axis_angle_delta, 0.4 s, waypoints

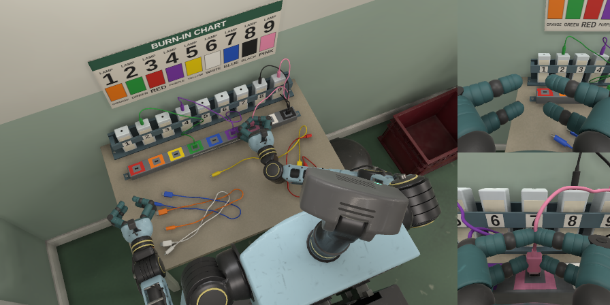R 586 -91 879, 100 -2 -2, -2 -100 2, 0, tips 19 -5 106, 19 5 106, -19 13 107, -19 -13 107. L 422 366 975, 100 0 -9, 0 -100 0, 22, tips 19 19 109, 19 -19 109, -19 -19 110, -19 19 109. Base. Camera -38 223 2125, 39 -14 -91, -37 -93 -1

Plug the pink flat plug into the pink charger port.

right position: 0.0 -0.1 -0.4; rotation: -0.03 1.00 0.02 0.1; thumb: 0.0 1.2 -1.0; index: 0.0 -1.7 -1.7; middle: 0.0 -2.0 -1.9; ring: 0.0 1.9 -1.9
left position: 0.0 0.0 0.0; rotation: 0.83 -0.54 -0.13 0.1; gripper: 2.2; thumb: 0.0 0.0 0.0; index: 0.0 0.0 0.0; middle: 0.0 0.0 0.0; ring: 0.0 0.0 0.0
base: 0.0 0.0 0.0
